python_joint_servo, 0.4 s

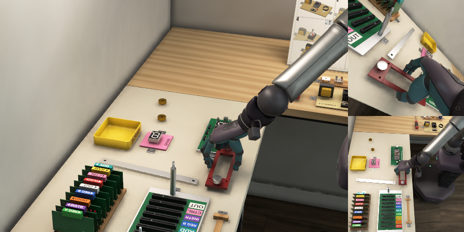R joints -57 20 -10 112 -48 29 76, 424 308 29, 1 -6 -100, 98 17 0, 53, tips 15 12 125, 24 79 126, 7 80 125, -10 42 56, -22 42 51. Torso joints 544. Base. Camera 2 1535 898, 37 -79 -49, -90 -43 2
arm.servo_j([-0.997, 0.347, -0.178, 1.949, -0.830, 0.499, 1.321])
arm.gripper.move(0.053)
arm.move_thumb(0.015, 0.012, 0.125)
arm.move_index(0.024, 0.079, 0.126)
arm.move_middle(0.007, 0.080, 0.125)
arm.move_ring(-0.010, 0.042, 0.056)
arm.move_little(-0.022, 0.042, 0.051)
torso.move(0.544)
base.move(0.000, 0.000, 0.000)

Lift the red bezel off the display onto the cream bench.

arm.servo_j([-1.011, 0.374, -0.195, 1.959, -0.862, 0.469, 1.366])
arm.gripper.move(0.038)
arm.move_thumb(0.016, 0.030, 0.123)
arm.move_index(0.023, 0.069, 0.124)
arm.move_middle(0.006, 0.070, 0.123)
arm.move_little(-0.021, 0.041, 0.051)
